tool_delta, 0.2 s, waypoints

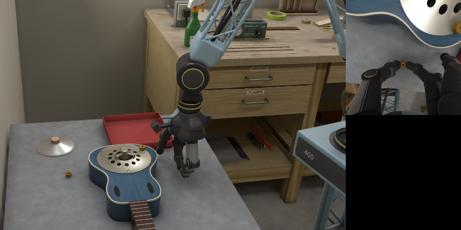R 78 739 1115, 0 100 -1, -37 1 93, 11, tips 0 -19 176, 30 101 173, 0 16 178, -30 101 174. Camera 780, 3 46 89, 100 -7 0

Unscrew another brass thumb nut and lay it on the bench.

R500500512500500500489t500505498i500500500m500492497r500500500
